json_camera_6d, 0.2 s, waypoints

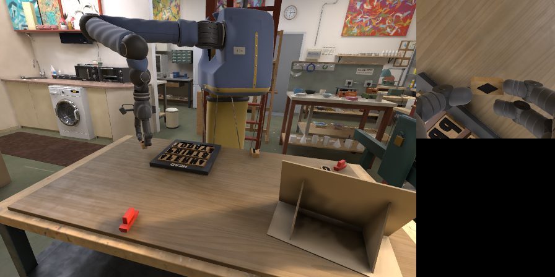R -261 16 827, -4 93 36, -46 -34 82, 34, tips 0 -30 159, 15 32 161, -15 21 158. Base. Camera 1266, 3 -93 -36
{"arm": {"position": [-0.261, 0.016, 0.827], "rotation": [-0.889, 0.132, -0.440, -0.457, -0.336, 0.823], "gripper": 0.034, "thumb": [0.000, -0.030, 0.159], "index": [0.015, 0.032, 0.161], "middle": [-0.015, 0.021, 0.158]}, "base": [0.000, 0.000, 0.000]}

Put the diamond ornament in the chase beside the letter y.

{"arm": {"position": [-0.200, 0.006, 0.824], "rotation": [-0.948, 0.085, -0.305, -0.315, -0.357, 0.879], "gripper": 0.018, "thumb": [0.000, -0.021, 0.156], "index": [0.015, 0.020, 0.157], "middle": [-0.015, 0.021, 0.158]}, "base": [0.000, 0.000, 0.000]}
